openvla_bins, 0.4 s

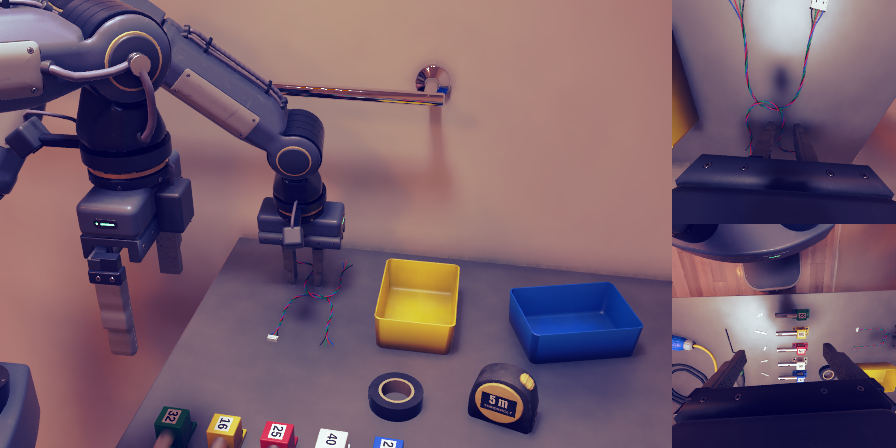R -165 65 681, 0 87 50, 14 -49 86, 110. L -43 73 1103, 3 77 64, -99 -7 13, 26. Camera 629, 0 -87 -50

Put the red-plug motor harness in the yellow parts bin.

128 128 128 128 128 128 255 128 128 128 128 128 128 1
